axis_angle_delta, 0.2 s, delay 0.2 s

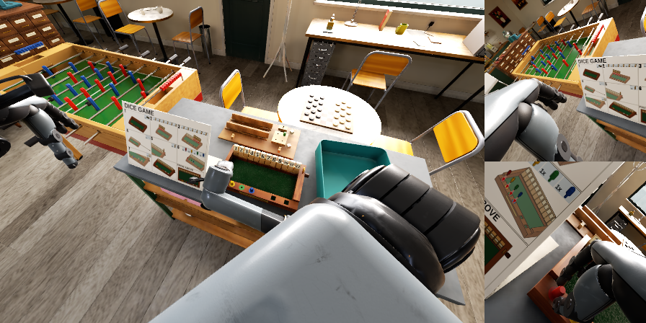R 474 -187 54, 3 -1 -100, 76 -65 3, 8, tips 17 29 123, 25 61 125, 6 45 63, -14 43 56. L 516 123 437, 0 0 -100, -100 0 0, 96, tips 17 13 122, 29 -106 123, 6 -107 125, -18 -107 121. Base. Head -34 54. Camera 111 -41 707, 49 -33 -81, -56 -83 0

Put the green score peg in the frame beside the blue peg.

right position: 0.1 -0.7 3.1; rotation: -0.58 0.28 -0.76 0.4; gripper: 1.9; thumb: 0.0 -0.6 0.0; index: 0.1 1.1 0.0; middle: 0.0 -0.2 1.1; ring: 0.0 -0.3 0.9
left position: 0.0 0.0 0.0
base: 0.0 0.0 0.0
